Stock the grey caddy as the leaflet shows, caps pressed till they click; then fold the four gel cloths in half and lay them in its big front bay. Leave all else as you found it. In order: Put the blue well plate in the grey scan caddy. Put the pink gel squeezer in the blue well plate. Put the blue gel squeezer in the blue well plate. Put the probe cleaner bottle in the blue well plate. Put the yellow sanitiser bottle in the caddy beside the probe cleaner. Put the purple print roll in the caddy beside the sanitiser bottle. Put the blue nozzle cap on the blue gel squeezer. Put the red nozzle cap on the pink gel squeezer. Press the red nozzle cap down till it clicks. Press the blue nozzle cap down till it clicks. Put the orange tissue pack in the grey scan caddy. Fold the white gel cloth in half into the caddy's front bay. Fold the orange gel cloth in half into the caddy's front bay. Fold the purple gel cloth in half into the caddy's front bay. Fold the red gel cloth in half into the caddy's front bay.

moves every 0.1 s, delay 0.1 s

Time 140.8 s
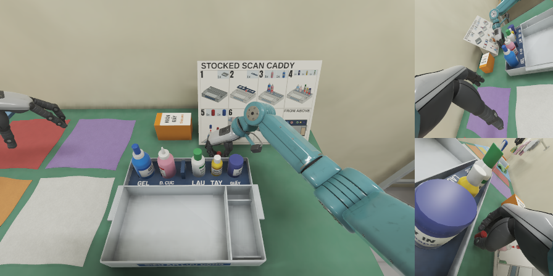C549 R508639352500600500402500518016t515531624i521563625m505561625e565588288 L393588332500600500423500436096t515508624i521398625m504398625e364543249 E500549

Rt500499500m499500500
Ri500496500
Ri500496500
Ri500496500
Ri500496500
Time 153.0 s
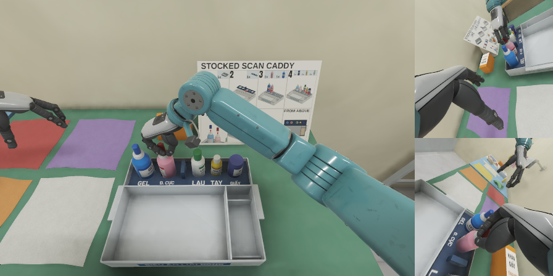C549 R468604329499600500402499518013t515530623i520549620m503568625e552578295 L393588332500600500423500436096t515508624i521398625m504398625e363543249 E500549

Rt500497501i501523503m502503500
R500502501t500493500i501526501m502506500
R500501501i501519499m501507500
R500500501i500500501
R500499500i499490500
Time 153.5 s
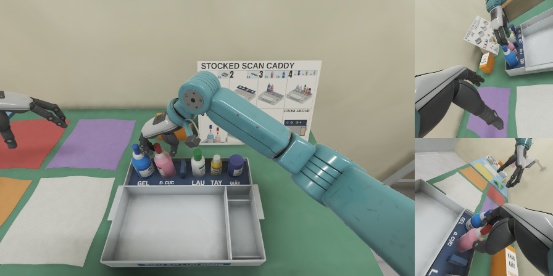C549 R468605329499600500402499518045t515521624i522585625m505579625e552578295 L393588332500600500423500436096t515508624i521398625m504398625e364543249 E500549

R500493501i499489500m499499500
R500486501i500494500m499495500
R500482502m499493500
R500482502
R501485501
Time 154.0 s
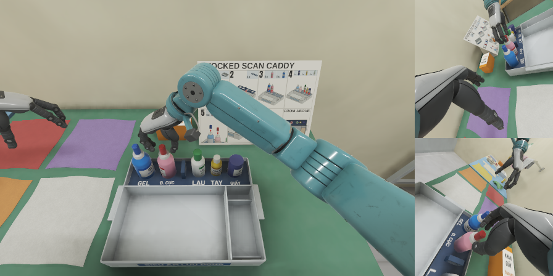C549 R468600330500600500402500518041t515520624i521574625m504577625e552575297 L393588332500600500423500436096t515508624i521398625m504398625e364543249 E500549

R501490501
R500495500
hold
hold
hold
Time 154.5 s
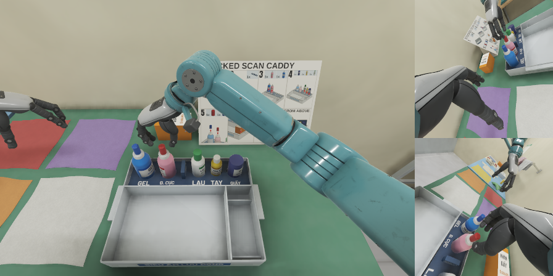C549 R468595330500600500402500518039t515520624i521574625m504574625e551573298 L393588332500600500423500436096t515508624i521398625m504398625e364543249 E500549

R499498502
R498496503
R498497502
hold
R500500500
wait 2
Rt505502501i500504500m500501501
Rt529516498i501522499m500513503
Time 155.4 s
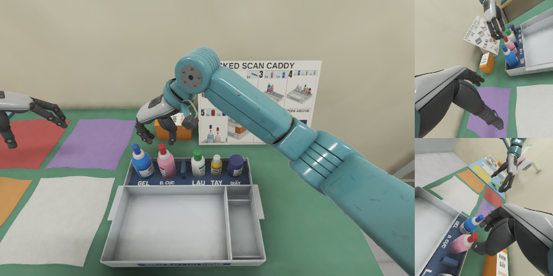C549 R468594331500600500402500518039t515520624i521574625m504574625e550572298 L393588332500600500423500436096t515508624i521398625m504398625e364543249 E500549

Rt548537486i503545491m500538501
Rt546555468i504553480m500556491
Rt519562457i504543475m501557479
Rt492551463m501534482
Rt488528479i501510490
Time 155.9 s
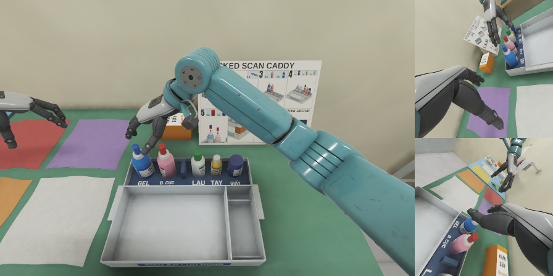C549 R468594331500600500402500518043t572574596i525632608m504633619e550572298 L393588332500600500423500436096t515508624i521398625m504398625e364543249 E500549

Rt493508495i499500501m500502498
Rt498492506i493478518m499478513
Rt493479513i490445529m499431513
Rt482466511i493421521m501406479
Rt470458501i498437506m503428453
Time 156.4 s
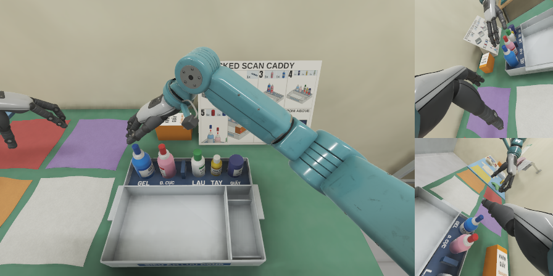C549 R468594331500600500402500518008t558592584i519616620m503615624e550572298 L393588332500600500423500436096t515508624i521398625m504398625e364543249 E500549

Rt472464494i500466498m502469456
Rt481479493i500493499m501494480
Rt491490497i500496499m500499494
Rt495497497i500497499m500500498
R501501500t497498498i500496499
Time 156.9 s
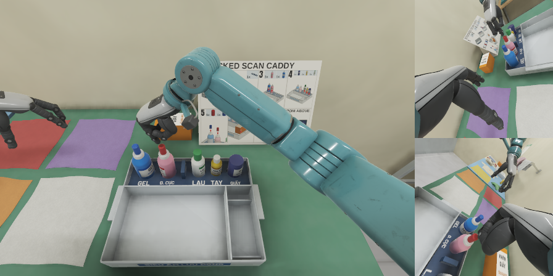C549 R468594331500600500402500518000t524547582i517553626m506544576e550572298 L393588332500600500423500436096t515508624i521398625m504398625e364543249 E500549

R502502500t498498499i500497499m500500499
R503502500t499499499
R504502501
R503503501
R501503500
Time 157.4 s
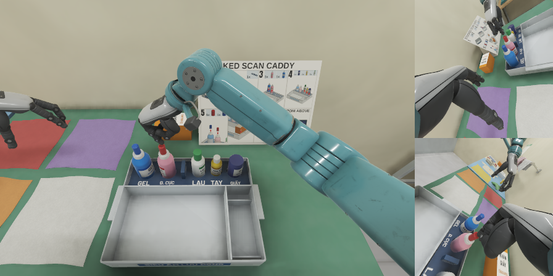C549 R469595331500600500402500518000t521544581i517548624m506544574e551573298 L393588332500600500423500436096t515508624i521398625m504398625e364543249 E500549

R500502500
R500502500
R500503500
R500503500
R500502500
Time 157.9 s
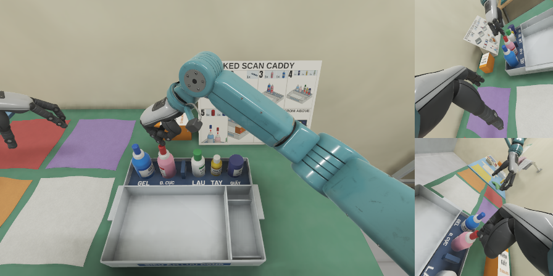C549 R469596331500600500402500518000t521544580i517548624m506544574e552574298 L393588332500600500423500436096t515508624i521398625m504398625e364543249 E500549

R500502500
R500503500
R500500500
hold
hold
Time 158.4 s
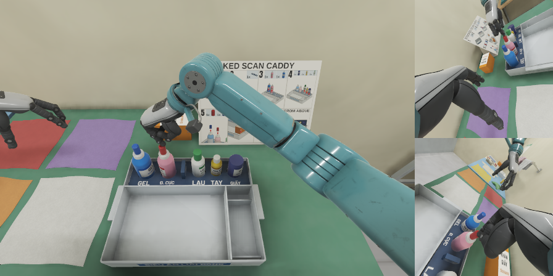C549 R469596331500600500402500518000t521544580i517547624m506544574e552574298 L393588332500600500423500436096t515508624i521398625m504398625e364543249 E500549

hold
hold
hold
hold
R499500500
R499499500
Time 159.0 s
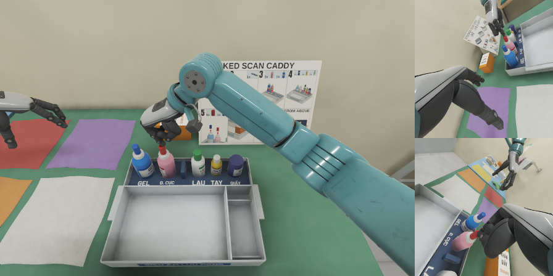C549 R469596331500600500402500518000t521544580i517547624m506544574e552574297 L393588332500600500423500436096t515508624i521398625m504398625e364543249 E500549

R498499501
hold
R499501501
hold
R500502500
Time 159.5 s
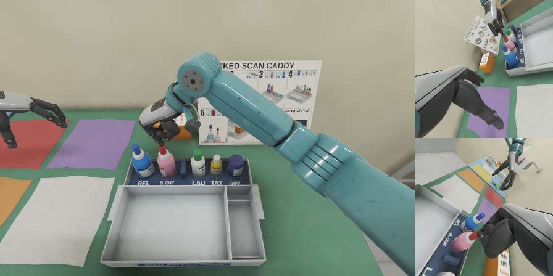C549 R468596331500600500402500518000t521544580i517548624m506544574e551573298 L393588332500600500423500436096t515508624i521398625m504398625e364543249 E500549

R500502500
R501503500
R501504500
hold
R501505500
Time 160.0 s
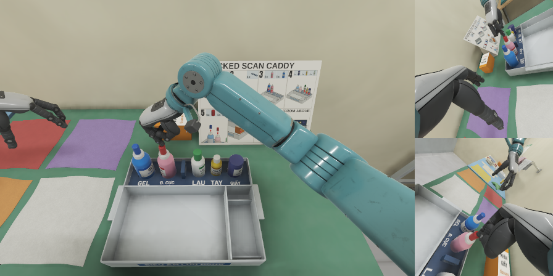C549 R468597332499600500402499518000t521544580i517547624m506544574e551574298 L393588332500600500423500436096t515508624i521398625m504398625e364543249 E500549

R501506500
R502507500i500501500
R502507500
R502508500i500501501
R501508500
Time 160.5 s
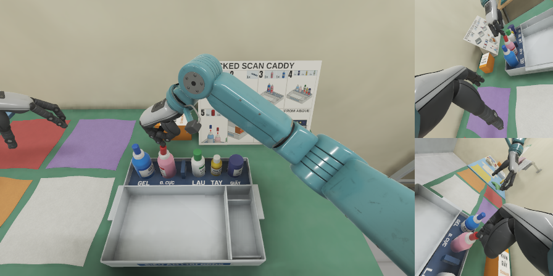C549 R468597332499600500402499518000t521544580i518543623m506544574e551574297 L393588332500600500423500436096t515508624i521398625m504398625e364543249 E500549

R502509500i499504502
R502509500
R502510500i499507503
R502511500i498508503
Ri498509503
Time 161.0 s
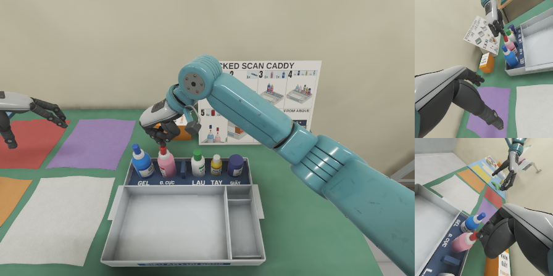C548 R468597332499600500402499518000t521544580i518543623m506544574e551574298 L393588332500600500423500436096t515508624i521398625m504398625e363543249 E500549

R503512501i498509503
R503513501i498510503
R503514500i498511503
R503515500i498511503
R503516501
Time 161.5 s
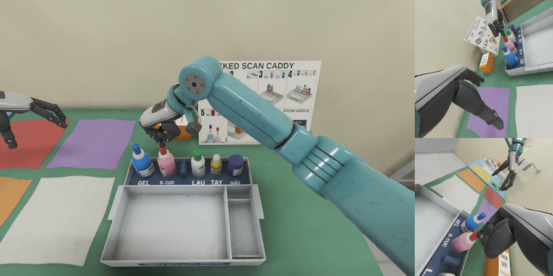C548 R468597332498600500402498517000t521544580i518545623m506544574e551574298 L393588332500600501423500436096t515508624i521398625m504398625e363543249 E500549

hold
R503517501i498511503
R503518501
R500501502500500500500
R500501501500500498500
R499502500500500499500i498512503
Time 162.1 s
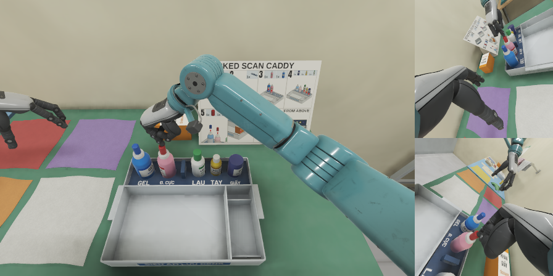C549 R468597332498600500402498517000t521544580i517549625m506544574e552574297 L393588332500600500423500436096t515508624i521398625m504398625e363543249 E500549

hold
hold
Ri499505501
hold
R502503500499501498500
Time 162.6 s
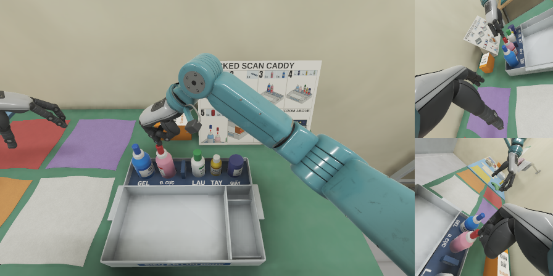C549 R468596331498600500402498517000t521544580i516552626m506544574e551574297 L393588332500600500423500436096t515508624i521398625m504398625e364543249 E500549

R503502500i499503501
R503500500i499502501
R502499500
R500496500
R498492499i501497499
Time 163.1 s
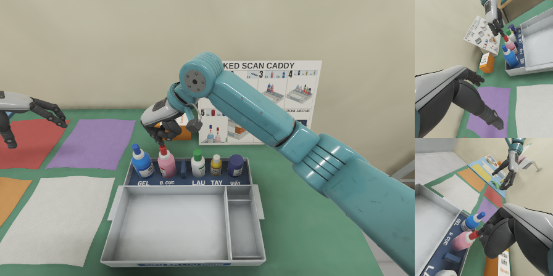C549 R469596331500600500402500518000t521544580i516553626m506544574e552574297 L393588332500600500423500436096t515508624i521398625m504398625e364543249 E500549

R491492499i501496499e494490504
R483494500e490484506
R475497501e485480507
R469498501e481477506
R471500501e481478505
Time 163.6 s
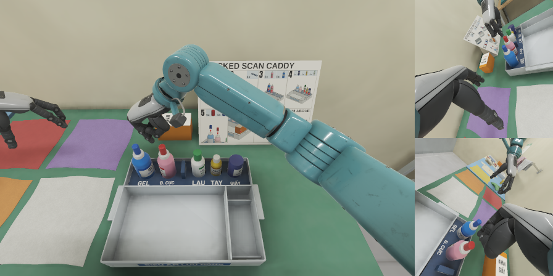C549 R461593331500600499402500518000t521544580i517548625m506544574e548567300 L393588332500600500423500436096t515508624i521398625m504398625e364543249 E500549

R476501501e483482502
R483502500e488488501
R489502500e492492500
R494503500e497496500
hold
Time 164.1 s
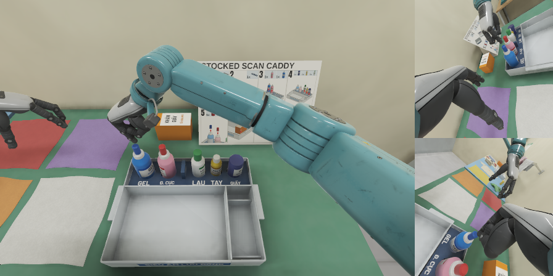C549 R451594332500600499402500518000t521544580i517548625m506544574e540559301 L393588332500600500423500436096t515508624i521398625m504398625e364543249 E500549

hold
hold
hold
R500502501
R500503501e502497501
R500504500e502495502
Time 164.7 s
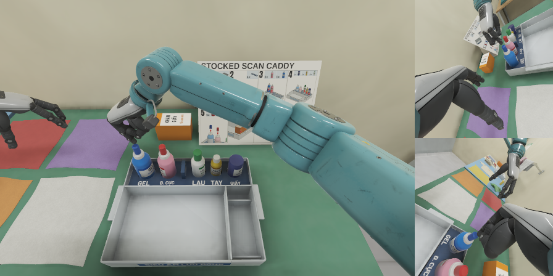C549 R451595332500600500402500518000t521544580i517548625m506544574e539559301 L393588332500600500423500436096t515508624i521398625m504398625e364543249 E500549

R500504500e502495502
R500504500e502497502
R501503501e502497502
R501503501e502496501
Re502495501 L500500500
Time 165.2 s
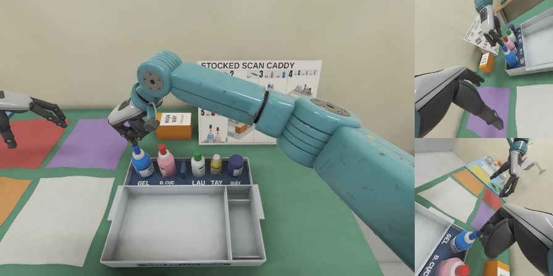C549 R451596332500600500402500518000t521544580i517548625m506544574e540556302 L393588332500600500423500436096t515508624i521398625m504398625e364543249 E500549

R501503499
Ri500499500e502496502
R501504500
R501505500e502496501
Re502496501
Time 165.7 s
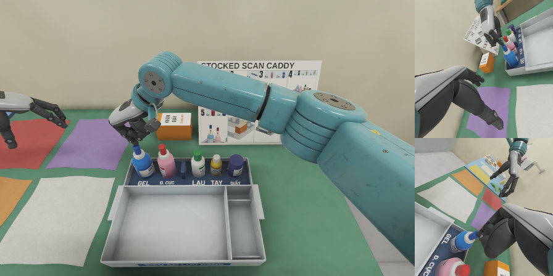C549 R451597332499600500402499518000t521544580i518546624m506544574e541554303 L393588332500600500423500436096t515508624i521398625m504398625e364543249 E500549

R502506500
R502507500e502497501
R502508500i499502501e502496501
hold
R503509501i499504501
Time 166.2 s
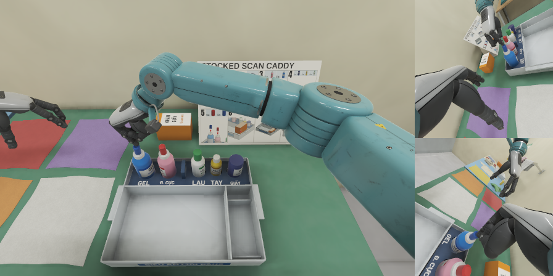C548 R451597332499600500402499518000t521544580i518545624m506544574e542551304 L393588332500600500423500436096t515508624i521398625m504398625e364543249 E500549

hold
R503510501
hold
R503511501i498507502
R503512501
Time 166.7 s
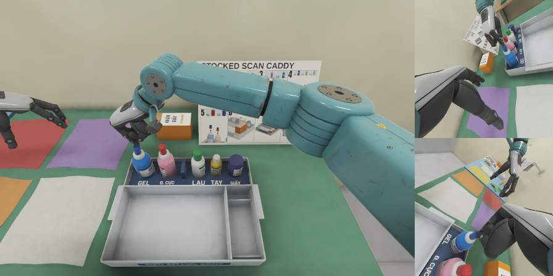C548 R451597332499600500402499518000t521544580i518545623m506544574e542551304 L393588332500600500423500436096t515508624i521398625m504398625e364543249 E500549

R504513501i498508502
R504514501i499506502
R504515501
hold
R504517501i498507502
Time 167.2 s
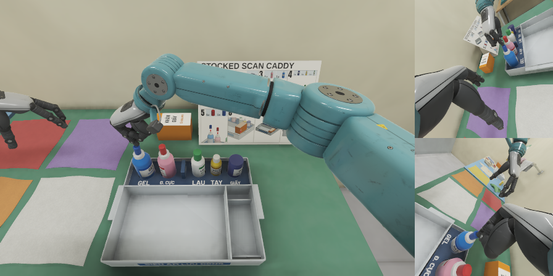C548 R451597332498600500402498518000t521544580i518546624m506544574e543551304 L393588332500600501423500436096t515508624i521398625m504398625e363543249 E500549

hold
R500501501500500500500
R499501501500500499500i498507502
Ri498507502
Ri499505501
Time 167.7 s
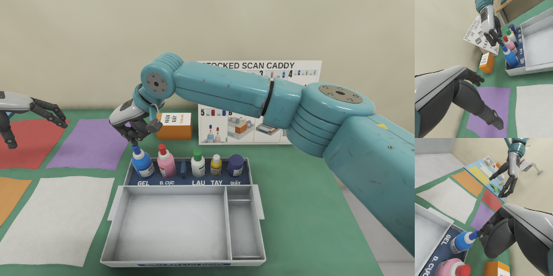C549 R451596332498600500402498518000t521544580i517548625m506544574e543551304 L393588332500600500423500436096t515508624i521398625m504398625e364543249 E500549

hold
Ri499503501
R500503501500500499500
R501505500500500498500
R502508500
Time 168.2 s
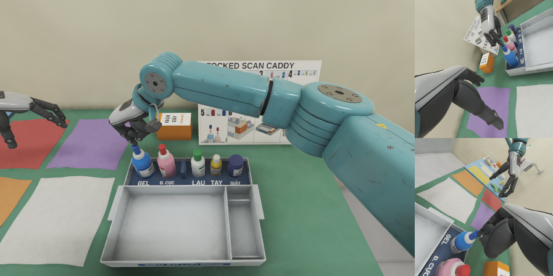C549 R451596332499600500402499518000t521544580i517549625m506544574e542551304 L393588332500600500423500436096t515508624i521398625m504398625e363543249 E500549

R502510500i499502501
R503513500
R504515500i499503501
R504517500
R505518501
